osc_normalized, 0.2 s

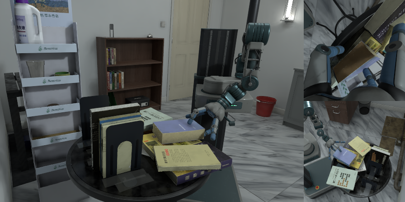R 337 -91 61, 35 -66 -67, 32 -59 74, 85, tips 0 -52 158, 124 0 138, 0 52 158, -124 0 138. Camera 1321 -129 508, -93 -18 -31, -20 98 3

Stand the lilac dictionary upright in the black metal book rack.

[0.048, -0.090, -0.007, 0.000, 0.000, 0.000, -0.06, 0.000, 0.000, 0.000, 0.000, 0.000, 0.000, 0.000, 0.000, 0.000, 0.000, 0.000, 0.000]
